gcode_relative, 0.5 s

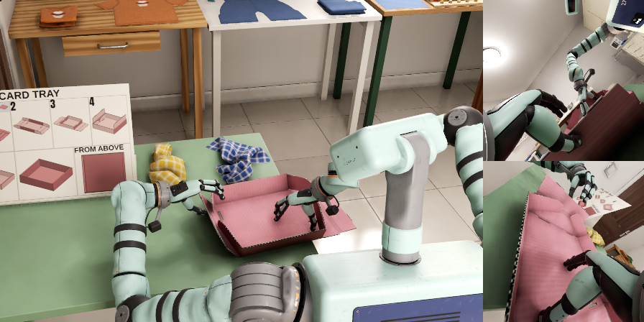R 525 56 13, 2 2 -100, 51 86 2, 81, tips 13 -7 103, 18 89 104, 3 89 105. L 524 272 98, 13 -69 -71, -13 70 -70, 45, tips 13 -11 104, 18 -68 105, 3 -68 105. Base. Camera -542 397 972, 81 -15 -57, -16 -99 3

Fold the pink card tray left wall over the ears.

T1 M100 (middle) 0.0 1.3 -0.3
T2 G91 G1 X3.1 Y-15.7 Z9.3 A0.0 B0.0 C0.0 S41.0
